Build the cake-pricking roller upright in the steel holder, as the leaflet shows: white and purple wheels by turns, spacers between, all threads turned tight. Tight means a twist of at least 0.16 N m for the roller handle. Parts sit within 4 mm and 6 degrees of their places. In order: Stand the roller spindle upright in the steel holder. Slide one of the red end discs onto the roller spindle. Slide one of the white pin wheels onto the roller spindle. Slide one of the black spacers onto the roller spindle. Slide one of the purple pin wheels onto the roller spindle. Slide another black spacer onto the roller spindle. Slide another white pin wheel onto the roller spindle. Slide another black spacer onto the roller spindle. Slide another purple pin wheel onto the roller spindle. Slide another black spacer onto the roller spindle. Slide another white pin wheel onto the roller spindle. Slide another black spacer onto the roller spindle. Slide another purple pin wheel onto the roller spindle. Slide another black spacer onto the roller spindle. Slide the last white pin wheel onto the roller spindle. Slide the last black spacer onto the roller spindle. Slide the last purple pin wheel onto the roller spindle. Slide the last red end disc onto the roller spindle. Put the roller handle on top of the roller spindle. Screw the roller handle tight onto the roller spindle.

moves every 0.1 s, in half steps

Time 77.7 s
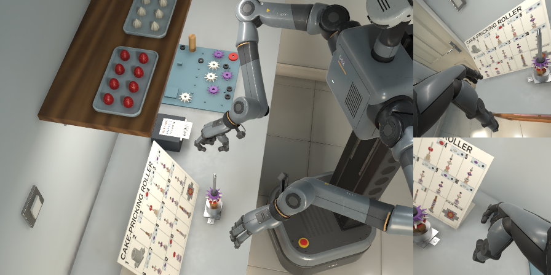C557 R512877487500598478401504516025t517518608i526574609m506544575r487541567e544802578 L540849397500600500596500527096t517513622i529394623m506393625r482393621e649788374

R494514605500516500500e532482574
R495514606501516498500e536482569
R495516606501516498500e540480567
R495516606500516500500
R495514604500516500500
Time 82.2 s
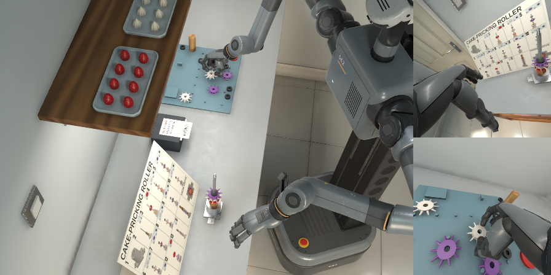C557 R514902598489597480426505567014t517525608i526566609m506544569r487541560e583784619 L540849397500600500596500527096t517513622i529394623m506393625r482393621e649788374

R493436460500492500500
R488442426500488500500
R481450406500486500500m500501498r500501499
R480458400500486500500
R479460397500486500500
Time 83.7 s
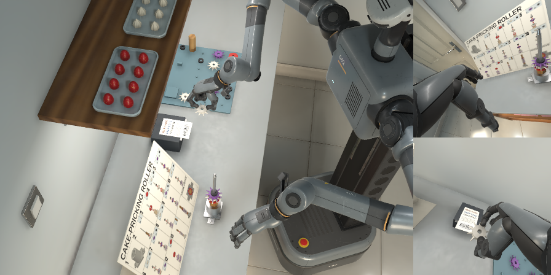C557 R503865521497597478406505533014t517525608i526566610m506545565r487542558e560786604 L540849397500600500596500527096t517513622i529394623m506393625r482393621e649788374

R508456399498484499500
R513456400498484499500
R515456399500484500500e456500442
R517456400500484500500e458492436
R519456402500484500500
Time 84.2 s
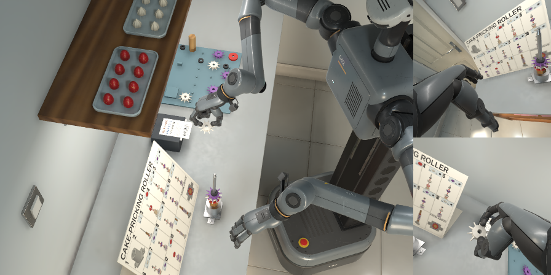C557 R507854493501597478402506519014t517525608i526566610m506545565r487542558e548786589 L540849397500600500596500527096t517513622i529394623m506393625r482393621e649788374

R520456400500484500500
R520456400499484502500
R520456403499484502500e472488427
R519458404500486500500e476482425
R515470414498490499500
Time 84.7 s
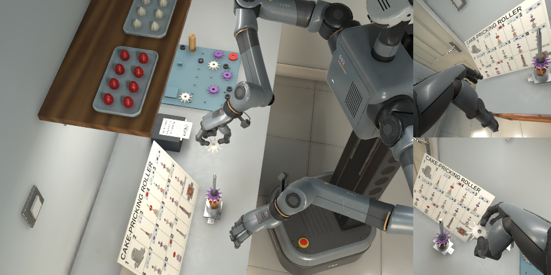C557 R512842466504597478400505505014t517525608i526566610m506545565r487542558e540784569 L540850397500600500596500527096t517513622i529394623m506393625r482393621e649788374

R509482427498494499500
R503490442500496500500
R499498454
R498502476
hold
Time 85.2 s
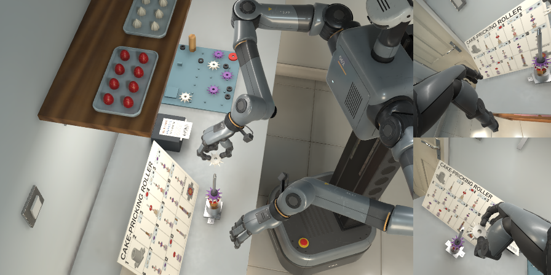C557 R513841454505598478400505503014t517525608i526566610m506545565r487542558e538785556 L540849396500600500596500527096t517513622i529394623m506393625r482393621e649788374

hold
hold
hold
R501502486496502502500
R500504470493506502500
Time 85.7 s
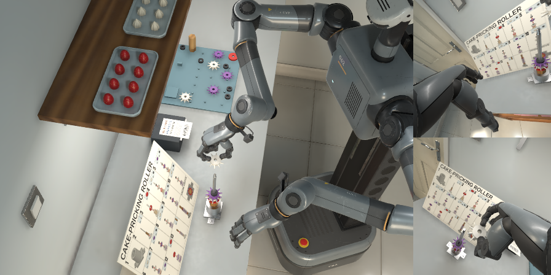C557 R513841452504597476400505504014t517525608i526566610m506545565r487542558e538785555 L540849397500600500596500527096t517513622i529394623m506393625r482393621e649789374

R500506463493506502500
R500506463493506502500
R502510471495506504500e499504472
R500514483
R499520492
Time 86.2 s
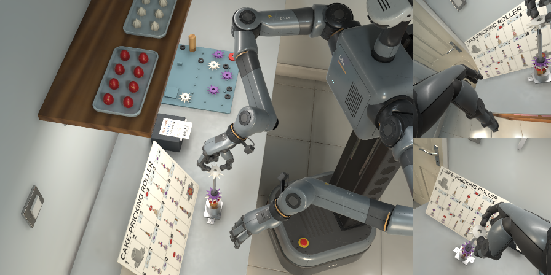C557 R512844445500596472400503508014t517525608i526566610m506545565r487542558e537787548 L540849397500600500596500527096t517513622i529394623m506393625r482393621e649788374

R501524498
R499524502497500500500
R499524502
R500524500
R500528500
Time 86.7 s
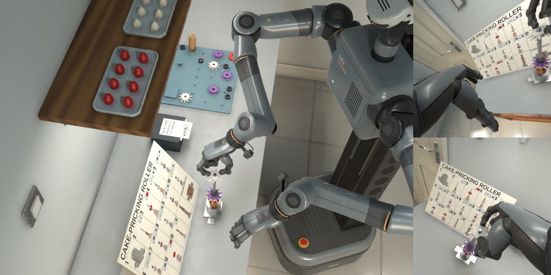C557 R512851445500596471400503508014t517525608i526566610m506545565r487542558e538791547 L540849397500600500596500527096t517513622i529394623m506393625r482393621e649788374

R500542500
R501554498e502520491
R500566500
R500570500
R502568501
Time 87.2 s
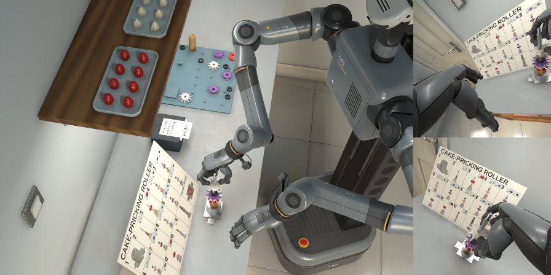C557 R513867444500596471400503508014t517525608i526566610m506545565r487542558e538798546 L540849397500600500596500527096t517513622i529394623m506393625r482393621e650789374

R500560500
R500546500e506520489
R500528500i500496498
R502514501500500500500t500501500i500499500
R502506501t500499500i500501500
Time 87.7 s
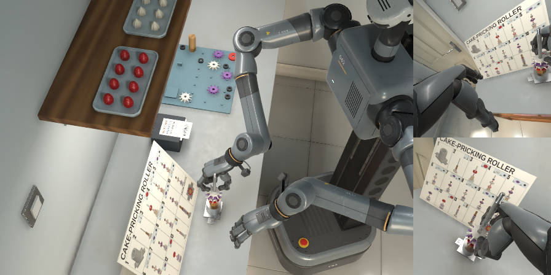C557 R513876445500596471400503508014t517525608i526566610m506545565r487542558e540804544 L540850397500600500596500527096t517513622i529394623m506393625r482393621e649788374

Rt500498500i500502500
Rt500497500i500503500
Rt500494500i501506500m500499503r500499503
Ri500507500m500500505r500499505
Rm500499507r500498506
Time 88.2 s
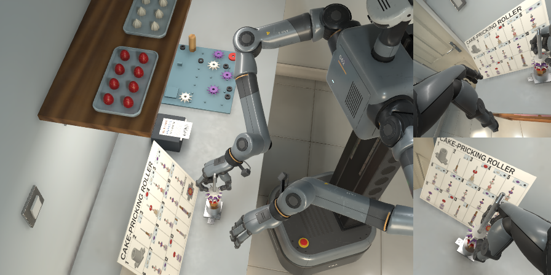C557 R513876444500596471400503508024t517519608i526574610m506544569r487541562e540804544 L540849397500600500596500527096t517513622i529394623m506393625r482393621e649788374

Ri500502499m500500506r500499505
R500494503
R502482511m500500502r500500502
R503474530
R505480556m500500501r500500501
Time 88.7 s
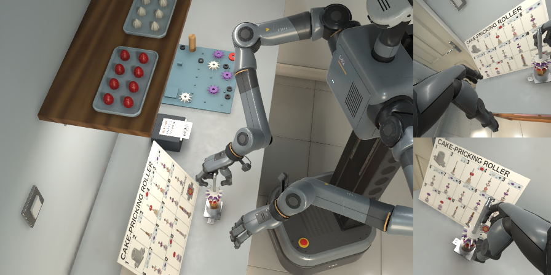C557 R513872449500596471400503508025t517518608i527574609m506544574r487540566e539802547 L540850396500600500596500527096t517513622i529394623m506393625r482393621e649788374

R507490578t500505500i499496500e496480572
R506498592500502500500t501504499i500497499e502482581
R505504596503504500500t500501500i500499500e508484583
R506514599504504498500t500500499i500498500e515490584
R506520602502504497500t500507498i499491497m500500498r500500498e521490586
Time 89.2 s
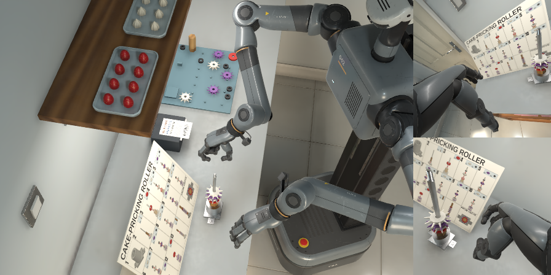C557 R515874474500596473401503511019t517522607i526571608m506544575r487540567e540798569 L540849397500600500596500527096t517513622i529394623m506393625r482393621e649788374

R505520604501504498500t500502500i500498500m500500501r500500501e528492586
R505522606503506500500t501505500i500496499m500500499r500500499e534492585
R507522605501506498500t500498501i500503502m500500501r500500501e539488581
R505520604501506498500t500498501e543482577
R503520602501504498500e546476572
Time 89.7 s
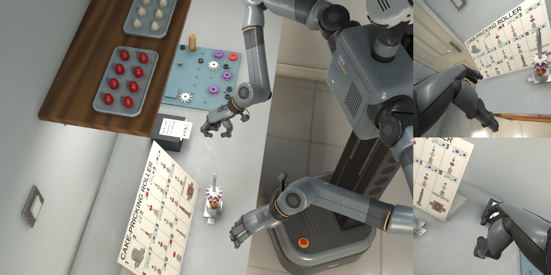C557 R516879503500596473401504516016t517524607i526569609m506544575r487540567e550795592 L540849397500600500596500527096t517513622i529394623m506393625r482393621e649788374

R505522604504504498500
R505522604504506498500
R505520604501506498500
R507520605501504498500
R508520606501504498500
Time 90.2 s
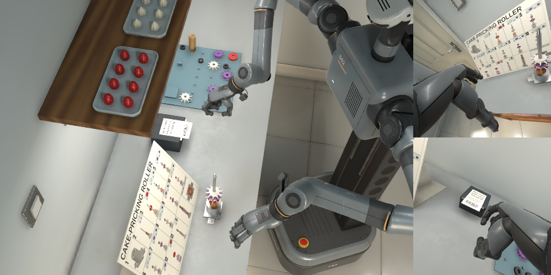C557 R518885531500597475402505520017t517523608i526569609m506544575r487540567e565789609 L540849397500600500596500527096t517513622i529394623m506393625r482393621e649788374

R512520604501506498500
R519520602503506500500
R526520599503504500500
R530520600501504498500
R537520598501506498500
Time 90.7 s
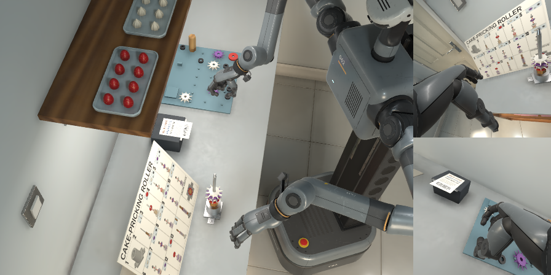C557 R524890559500597477403506525017t517523608i526569609m506544575r487540567e581781618 L540849397500600500596500527096t517513622i529394623m506393625r482393621e649788374

R537526588
R530542570501504498500
R520552547
R507550520e482526497
R501538506e479524494
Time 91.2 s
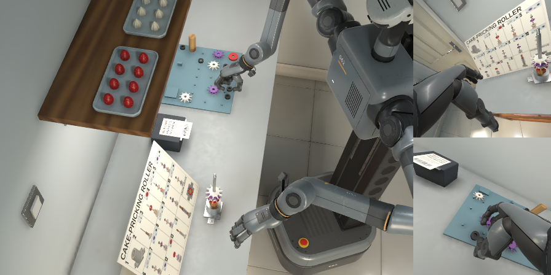C557 R530901572500597477404507527017t517523608i526569609m506544575r487540567e585781620 L540849397500600500596500527096t517513622i529394623m506393625r482393621e649788374

R498518499e488514496
Re494500498
hold
hold
hold
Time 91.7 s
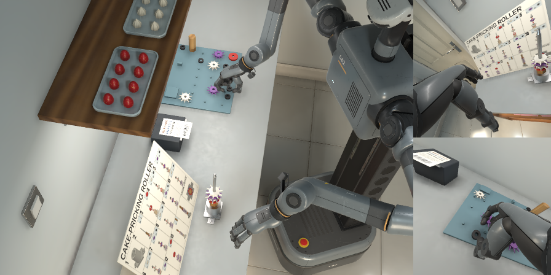C557 R530903572500597477404507527017t517523608i526569609m506544575r487540567e583782619 L540849397500600500596500527096t517513622i529394623m506393625r482393621e649788374

R497514498
R495528496
R497532498
R498526499t500503500i500497500
R500516500t500505500i500495500
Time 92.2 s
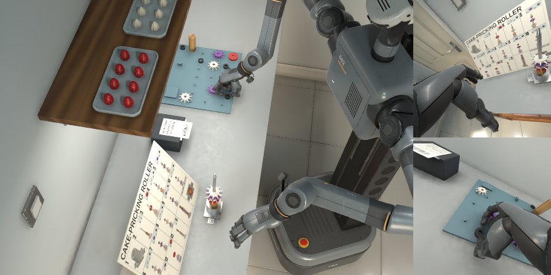C557 R530909572500597477404507527015t517525608i526567609m506544575r487540567e580787618 L540849397500600500596500527096t517513622i529394623m506393625r482393621e649788374

hold
R500502500i500495500
R500500500t500502500i500495500
Ri500495500
Rt500499499i500499499
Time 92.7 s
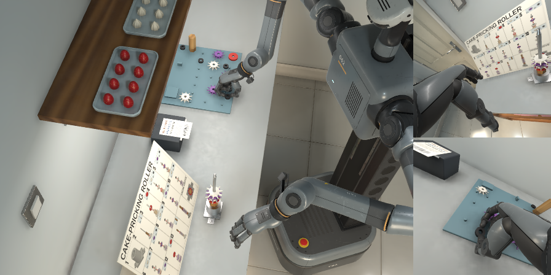C557 R530910572500597477404507527008t517528608i525561609m506544575r487540567e579788618 L540849397500600500596500527096t517513622i529394623m506393625r482393621e649788374

Rt500502498i500498498m500500498r500500498
Rm500500497r500500497
Rt501504499i500497499m500500497r500500497
Ri500495498m500500497r500500497
R500498500t500501500i500497499m500500497r500500497
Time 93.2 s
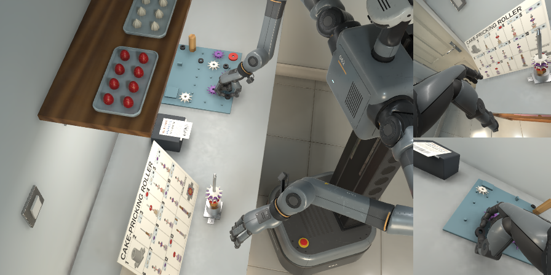C557 R530909572500597477404507527008t518529607i525562609m506544571r487540563e579788618 L540849397500600500596500527096t517513622i529394623m506393625r482393621e649788374

R500490500m500500497
R500476500r500501498
R500456497t500502499r500501499
R498442493
R485438466
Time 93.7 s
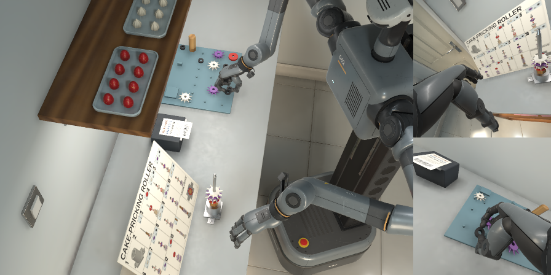C557 R529899570500597477404507528008t517529607i525561609m506544568r487541560e583782619 L540849397500600500596500527096t517513622i529394623m506393625r482393621e649788374

R469442437
R461450419
R457456411
R457460408
R458460409
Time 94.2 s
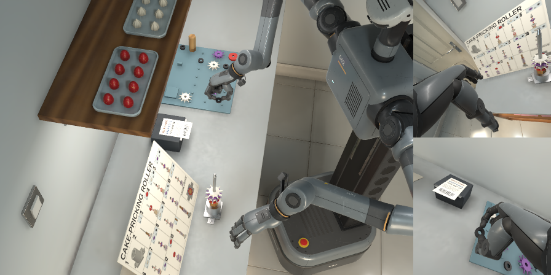C557 R518887548500597477404507527008t517529607i525561609m506544568r487541560e576782616 L540849397500600500596500527096t517513622i529394623m506393625r482393621e649788374

R463458410e440508463
R467456408500500500500e440504460
R472454404
R479456404
R486454405
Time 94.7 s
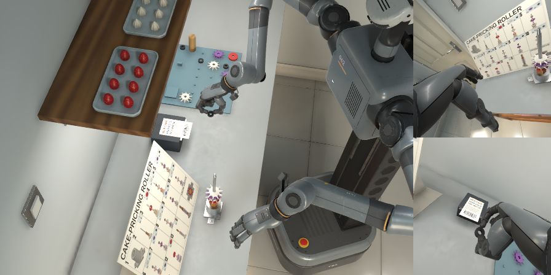C557 R510875522501597477404507527008t517529607i525561609m506544568r487541560e561785605 L540849397500600500596500527096t517513622i529394623m506393625r482393621e649788374

R492452404
R499450404e450500440
R505448404e451494439
R509450404e455492434
R513450405e458490429
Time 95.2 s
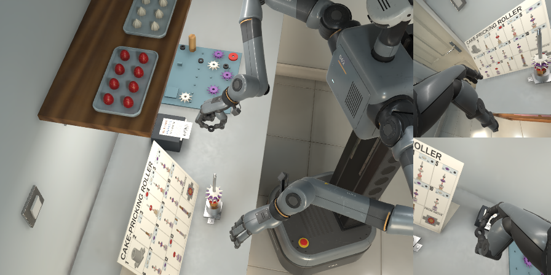C557 R511862496500597478404507527008t517529607i525561609m506544568r487541560e548785588 L540850397500600500596500527096t517513622i529394623m506393625r482393621e649788374

R516450405
R515448406
R516450405498498499500
R516450405t501503499i500497499e478484416
R515450406i500496499m500500499
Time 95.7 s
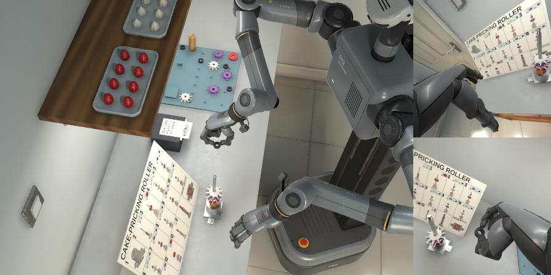C557 R515848470501597477404507527008t517529608i525561609m506544568r487541560e539783567 L540849397500600500596500527096t517513622i529394623m506393625r482393621e649788374

R514452411t501504499m500500498r500500499
R507466420m500500497r500501498
R497480430i500495498r500501498
R491494446t501505498m500501498r500501498e501498446
R490500460t501506498m500501498r500501498e503494460
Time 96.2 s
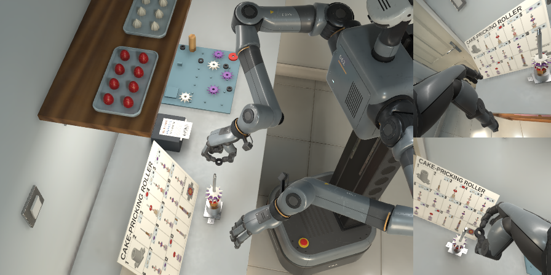C557 R515842451501597477404507527008t517529608i525561609m506545565r486543558e538781547 L540849397500600500596500527096t517513622i529394623m506393625r482393621e649788374

R494500478t501505498e502500481
Rt501503499i500497499m500500501r500499500
Rm500499503r500499502
Rm500499503r500499503
Rt500503499i500497498m500499503
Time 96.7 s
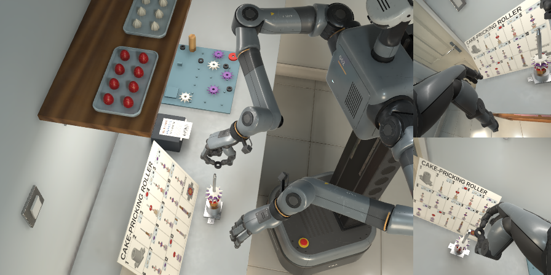C557 R514842449500597477404507527007t518529608i525561610m506544567r487542559e538781545 L540849397500600500596500527096t517513622i529394623m506393625r482393621e649788374

hold
R496500492502500501500
R491502478506500502500
R490506473509500504500
R492512477506500505500r500499501
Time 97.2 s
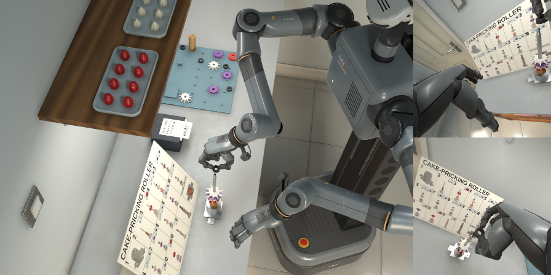C557 R513843445498598482404503527007t517529608i525561609m506544568r487542560e539781539 L540849397500600500596500527096t517513622i529394623m506393625r482393621e649788374

R495518486502500504500
R498522496
R502524501
R502524501
R500524500
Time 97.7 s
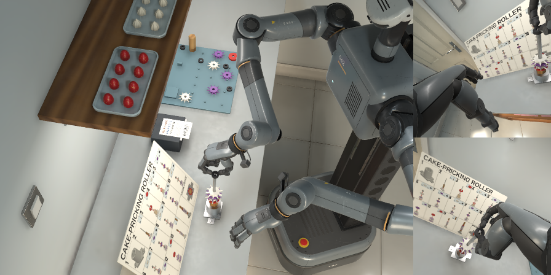C557 R512849444497598482404502527007t517529608i525561609m506544568r487541561e539784537 L540849397500600500596500527096t517513622i529394623m506393625r482393621e649788374

R500526500
R500534500e498512496
R500544500497500500500e503518500
R500552500496500499500e502524501
R502558501496500499500e501530498
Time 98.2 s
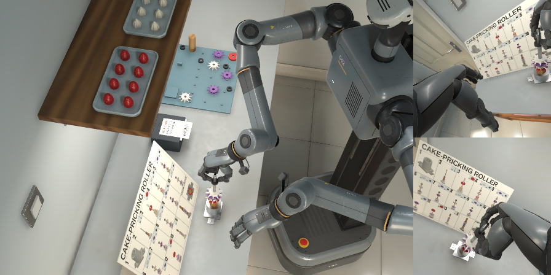C557 R512860444498598480404503527007t517529608i525561609m506544568r487541561e539789536 L540849397500600500596500527096t517513622i529394623m506393625r482393621e649788374

R500560500e503530500
R500564500e504534491
R500550500e504526491
R502534501
R502520501t500502499i500498499
